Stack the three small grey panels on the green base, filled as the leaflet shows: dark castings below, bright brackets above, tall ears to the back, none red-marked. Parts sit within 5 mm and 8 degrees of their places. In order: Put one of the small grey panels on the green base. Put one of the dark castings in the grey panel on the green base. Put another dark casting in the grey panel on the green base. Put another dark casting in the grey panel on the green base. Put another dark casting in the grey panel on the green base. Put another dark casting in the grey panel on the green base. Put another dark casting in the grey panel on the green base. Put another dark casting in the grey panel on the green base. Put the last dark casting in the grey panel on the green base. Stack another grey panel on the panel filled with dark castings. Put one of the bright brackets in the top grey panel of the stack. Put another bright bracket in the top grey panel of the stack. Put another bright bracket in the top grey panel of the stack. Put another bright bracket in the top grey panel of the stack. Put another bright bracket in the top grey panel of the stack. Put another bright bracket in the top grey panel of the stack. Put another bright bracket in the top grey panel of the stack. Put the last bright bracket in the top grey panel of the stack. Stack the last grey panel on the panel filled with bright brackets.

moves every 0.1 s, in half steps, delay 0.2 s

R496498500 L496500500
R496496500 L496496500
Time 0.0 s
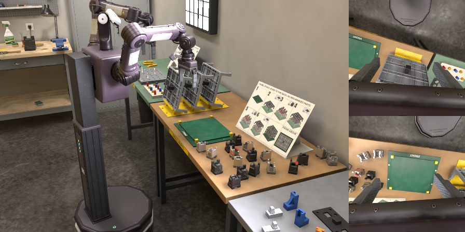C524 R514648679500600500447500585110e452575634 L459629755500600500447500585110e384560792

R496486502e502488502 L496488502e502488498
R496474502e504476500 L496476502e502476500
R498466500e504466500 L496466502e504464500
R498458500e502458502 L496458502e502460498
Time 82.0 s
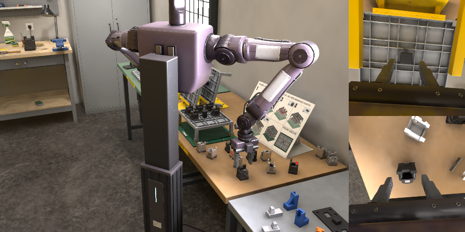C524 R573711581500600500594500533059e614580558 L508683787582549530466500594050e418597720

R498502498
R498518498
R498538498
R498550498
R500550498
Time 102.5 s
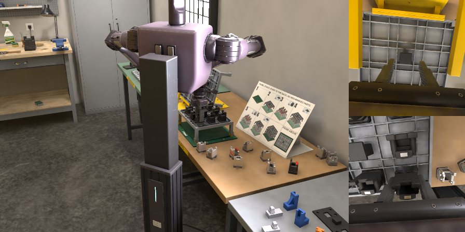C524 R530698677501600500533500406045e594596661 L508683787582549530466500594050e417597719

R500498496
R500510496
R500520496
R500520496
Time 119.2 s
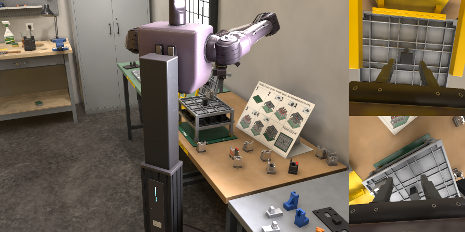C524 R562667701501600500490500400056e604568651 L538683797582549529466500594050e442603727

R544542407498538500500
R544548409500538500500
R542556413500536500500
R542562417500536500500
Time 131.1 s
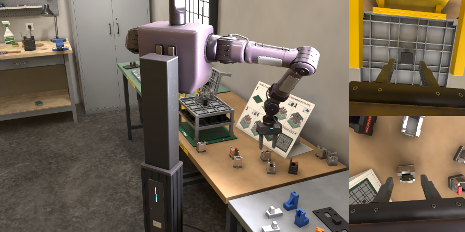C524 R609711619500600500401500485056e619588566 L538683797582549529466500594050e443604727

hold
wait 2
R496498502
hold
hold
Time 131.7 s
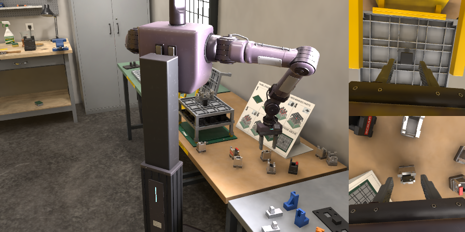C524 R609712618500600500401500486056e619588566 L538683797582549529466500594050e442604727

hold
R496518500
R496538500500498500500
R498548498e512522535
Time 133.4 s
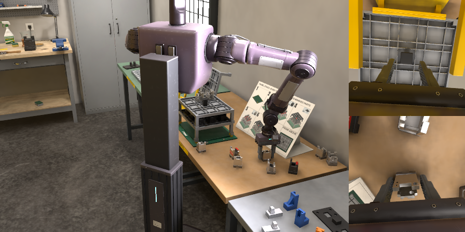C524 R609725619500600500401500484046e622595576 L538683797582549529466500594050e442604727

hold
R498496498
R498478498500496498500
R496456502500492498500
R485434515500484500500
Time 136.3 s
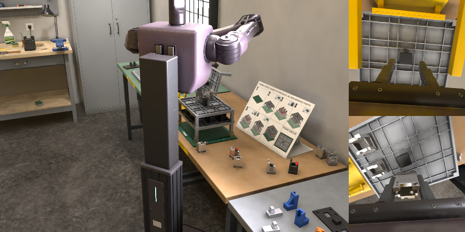C524 R528667704501600499512499401041e585571666 L538683798582549529466500594050e442604727

R459552541502472500500
R479550521502482500500
R494536506502492502500
R502518496
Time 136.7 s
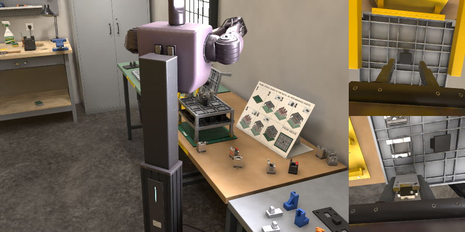C524 R518677714501600500532499405041e570577672 L538683798582549529466500594050e442603727

R504504494
R504498496500500500500
hold
hold
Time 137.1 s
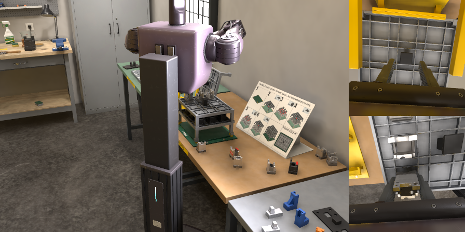C524 R518680714500600500533500406041e571578672 L538683797582549529466500594050e442603727

hold
hold
R502496494
R505496492
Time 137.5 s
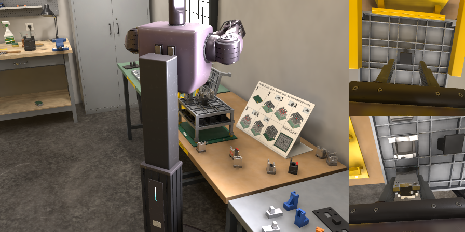C524 R518680714500600500533500406041e570578672 L538683798582549529466500594050e442604727

hold
hold
hold
R500510498500500498500
R500522498
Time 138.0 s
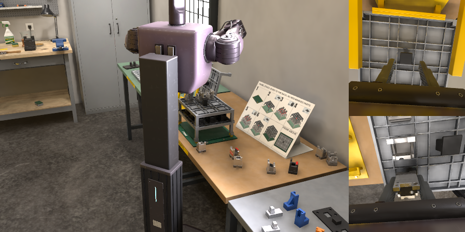C524 R518680714500600500533500406041e571578672 L538683798582549529466500594050e442603727

R500522496
R502516496500500500515
hold
hold
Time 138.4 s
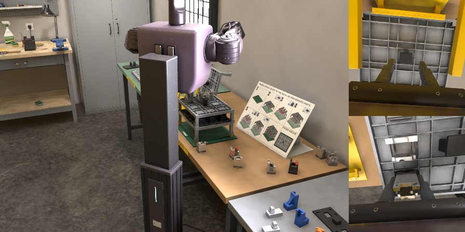C524 R518684714501600500533499406041e570581672 L538683798582549529466500594050e442604727

hold
hold
hold
hold
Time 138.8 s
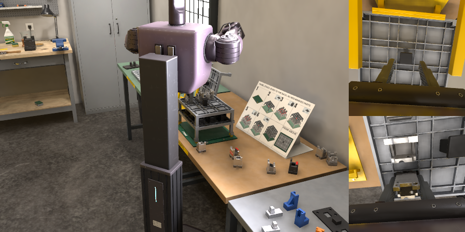C524 R518685714501600500533499406041e569581672 L538683798582549529466500594050e442604727

hold
R500496496
R500478496
R500454496
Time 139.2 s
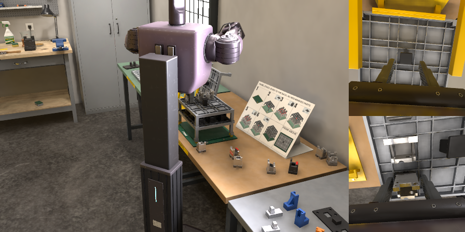C524 R518685714501600500533499406056e569581672 L538683798582549529466500594050e442604727

R502428498502494500500
R504414494502486500500
R522426471500478500500
R544448447498474500500
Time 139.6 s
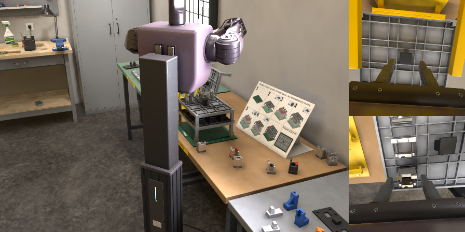C524 R518673714501600501537500407056e571576672 L538683798582549529466500594050e442604727

R561478430498470500500
R570502421500470502500
R572516417500470502500e575490455
R570520417500468500500
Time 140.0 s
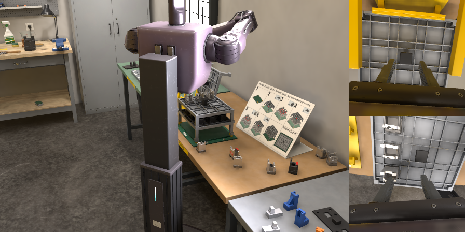C524 R530665700501600501557500418056e588567663 L538683798582549529466500594050e442604727

R568524420500468500500
R567526422498470500500
R571528425498470500500
R575532429500470500500e556502438
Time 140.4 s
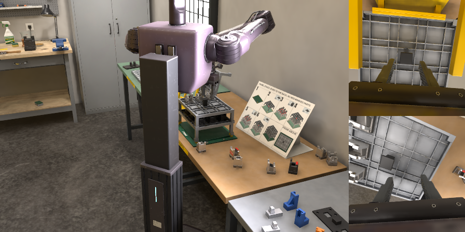C524 R546670683500600500575500434056e603566652 L538683798582549529466500594050e442604727

R579538433500470500500
R576542439500468500500e555526428
R567548434500468500500e555556422
R555552426500470500500e554576409
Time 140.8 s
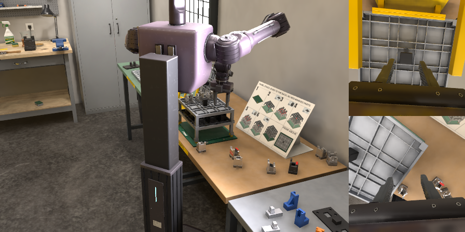C524 R560677671500600500587500451056e612567641 L538683797582549529466500594050e442604727

R538552414500470500500e545578405
R524550407500470500500e531578400
R514546405500480498500e521566399 Le508500501
R507544402e509552398
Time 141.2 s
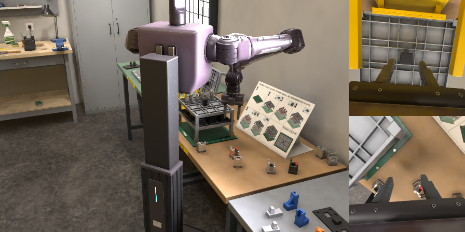C524 R571689654499600500596501472056e624581621 L538683797582549529466500594050e442604727

R503544402500498500500e499536394
R501546400e492528387
R499542402e484514385
R499542404e475502390
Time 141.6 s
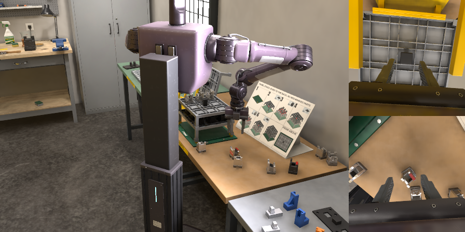C524 R572700630500600500598500478056e626594590 L538683797582549529466500594050e443603727

R498540410e472490404
R500534418e475480426
R500526438e483482455
R499516462
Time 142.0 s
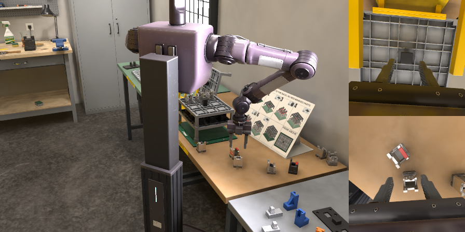C524 R572708613500600500598500478056e621594573 L538683797582549529466500594050e443603727

R497508482
R498502494
hold
hold
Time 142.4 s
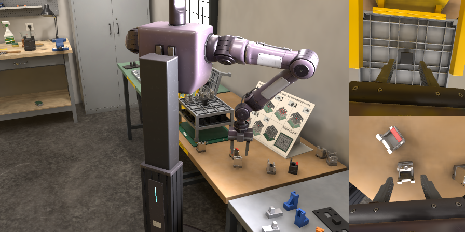C524 R572711605500600500598500478056e619591566 L538683797582549529466500594050e443603727

hold
R498498498500500498500
R498510498
R496530498
R496544498e508534529
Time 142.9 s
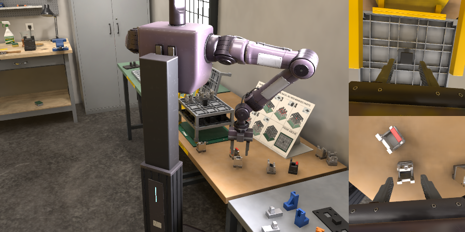C524 R572711605500600500598500478056e619592567 L538683797582549529466500594050e443603727

R498550498
R498546498
R498534500
R496520498
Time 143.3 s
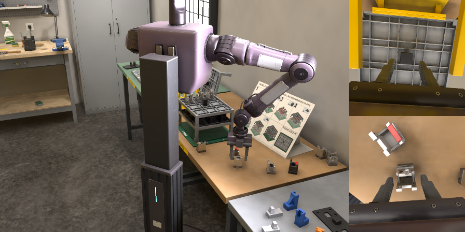C524 R572721605500600500598500478056e621599573 L538683797582549529466500594050e443603727

R498508498
hold
hold
R498500498500500500467
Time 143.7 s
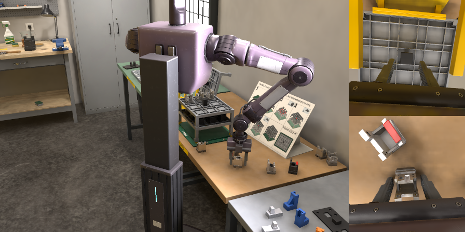C524 R572725605500600500598500478056e621602575 L538683797582549529466500594050e443603727

hold
hold
hold
hold
hold
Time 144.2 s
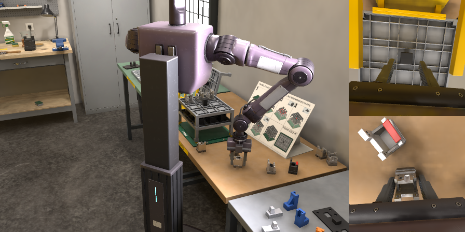C524 R572725605500600500598500478041e621602575 L538683797582549529466500594050e443603727

R500488498
R500470498500496500500
R498450500500488500500
R500432502500476500500
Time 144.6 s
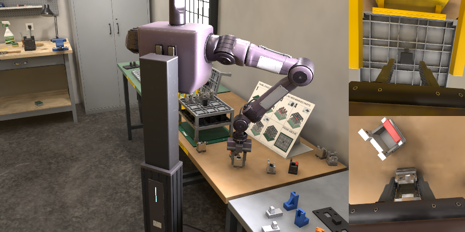C524 R572724605500600500598500479041e621600573 L538683797582549529466500594050e443603727

R505430514500468500500
R516438535502464500500
R523448550500464500500
R528456560500464500500
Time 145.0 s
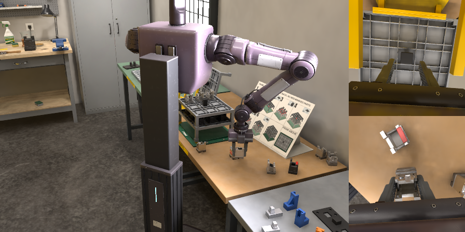C524 R573712607500600500600500494041e619592567 L538683797582549529466500594050e443603727

R532460564500464500500
R532464564498464500500
R532468564500462500500
R532470566500462498500
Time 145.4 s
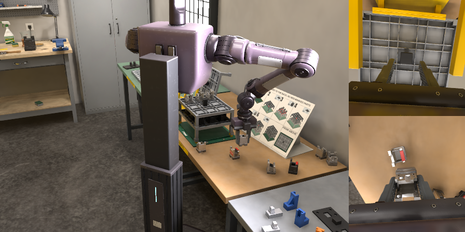C524 R579702619500600500597500522041e620591569 L538683797582549529466500594050e443603727

R527470568500464498500
R525470570500464500500
R519468571500464500500e514502565
R511466573500462500500
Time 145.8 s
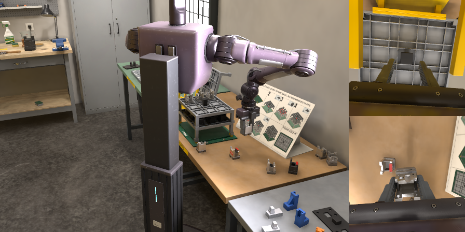C524 R586695634500600500587500549041e623594579 L538683797582549529466500594050e443603727

R503466572500462500500
R495466572500464500500
R485466571502464500500e503494578
R475466568502464500500e500478584
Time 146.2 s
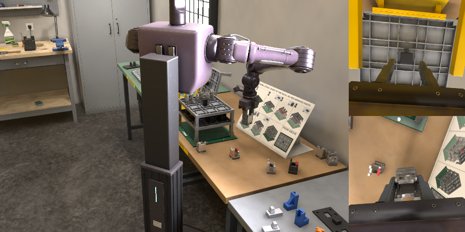C524 R589688650500600499570501572041e626594592 L538683797582549529466500594050e443603727

R467466566500464500500e494470594
R460466563500462500500e488462595
R454468559502462500500e482454593
R450470557502464500500e472446590
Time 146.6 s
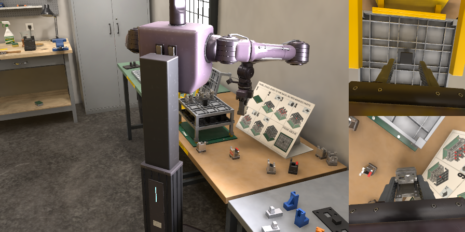C524 R585681666500600500547500588041e626590610 L538683797582549530466500594050e443603727

R448472555500464500500e466448588
R450474557500464500500e460462582
R452476559502464500500e459474571
R450480561502464500500e453472571
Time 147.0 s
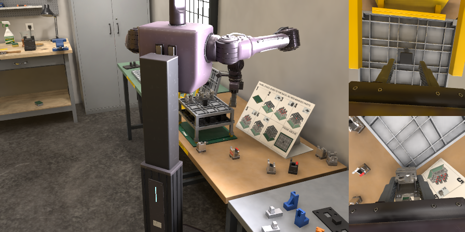C524 R574675679500600500521500598041e621579629 L538683798582549529466500594050e443603727

R454488563500464500500e447472571
R458496563500462500500e445486566
R462508560502464502500e448498557
R468522552502468502500e453510549
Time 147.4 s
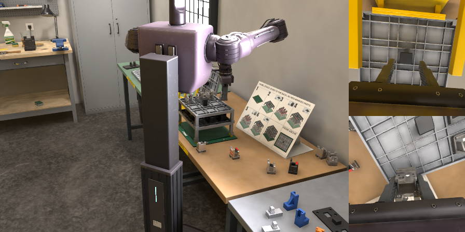C524 R564672694501600500493500600041e610573645 L538683798582549529466500594050e442603727

R477530537502474500500
R489530517502486500500
R498520504
R500508498500498500500
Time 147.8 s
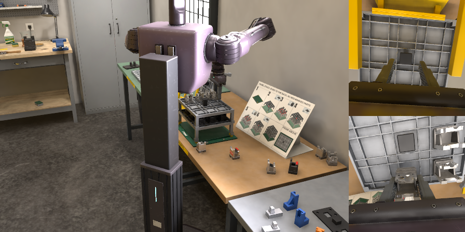C524 R556677706500600500469500595041e601574656 L538683798582549529466500594050e442603727

hold
hold
hold
hold
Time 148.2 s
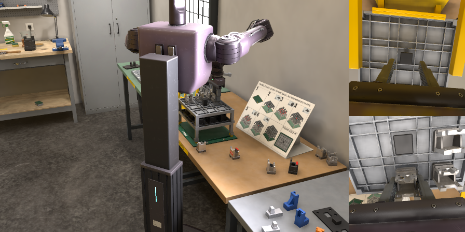C524 R556680706501600500466500594041e599576657 L538683797582549529466500594050e442603727

R502510498
R504522498
R502522496
R500516496502500500515
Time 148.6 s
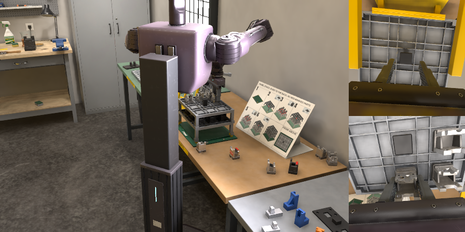C524 R556682707501600500466500594041e599577658 L538683798582549529466500594050e442603727

R500508496
hold
hold
hold
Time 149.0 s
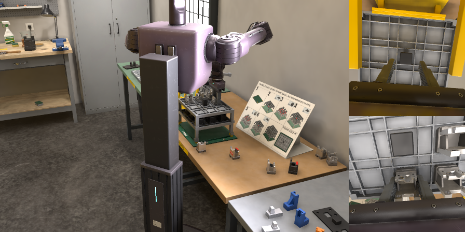C524 R556685707501600501466499594041e599579658 L538683797582549529466500594050e442603727

hold
R500494496
R500476496
R500456496
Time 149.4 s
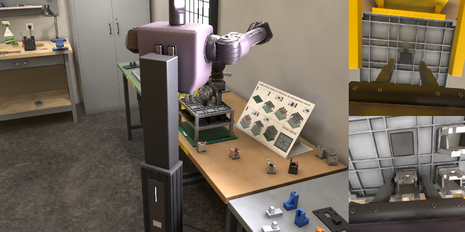C524 R556685707501600501466500594056e599579658 L538683798582549529466500594050e442603727

R500430498500506500500
R505412492498512502500
R520412477498518504500
R537426458498524506493e542460447
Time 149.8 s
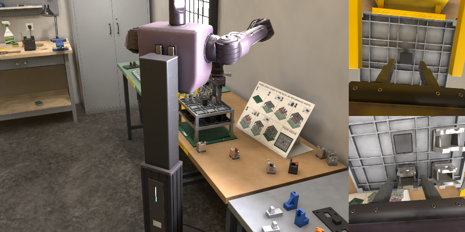C524 R556676707501600501468499595056e600574656 L538683798582549529466500594050e442603727

R556452440497528508500e553470429
R569480427497528508500
R570500419500526506500
R566510416500526506500
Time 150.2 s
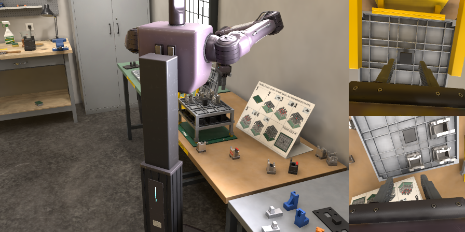C524 R563660699496600500485500599056e609565644 L538683798582549529466500594050e442603727

R560516414500526506500
R558520414500528506500
R558522414500528506500
R556522414500526506500
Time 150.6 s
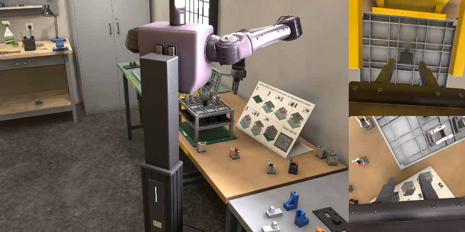C524 R580662679491600502507499600049e624570615 L538683797582549529466500594050e442603727

R554524413500526506500
R554526413502526506500
R554526413502528506500
R554526415502528506500
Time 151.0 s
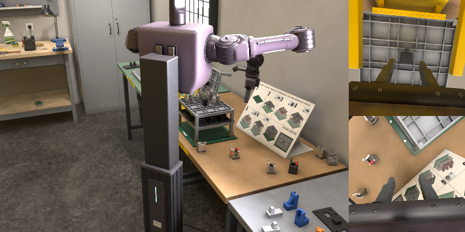C524 R591667663487599504525500597049e626576595 L538683797582549529466500594050e442603727

R556528418502526506500
R560526420504526506500
R567524424504528504500
R573522429502528504500e458508437
